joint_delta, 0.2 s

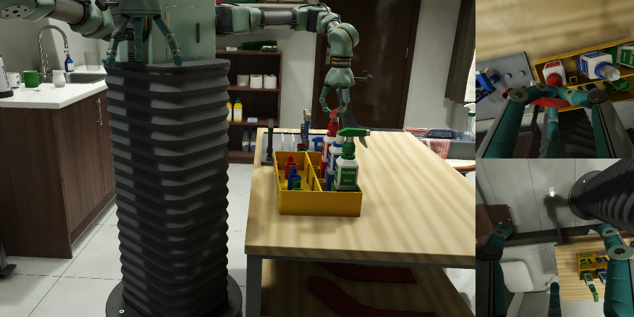R joints 112 71 -82 125 -120 140 95, 339 -345 438, 0 0 -100, 0 100 0, 142, tips 0 -82 147, 71 41 147, -71 41 147. L joints 96 56 -106 103 -118 93 -15, 480 322 234, 0 0 -100, 83 -56 0, 14, tips 0 14 143, 11 2 140, -16 -13 144. Torso joints 491. Base. Camera 1130 -933 525, -62 72 -31, 75 66 1

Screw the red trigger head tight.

R500499500499500500500500 L508496482499509485348496t500479487i476499487m532526472 B500500500
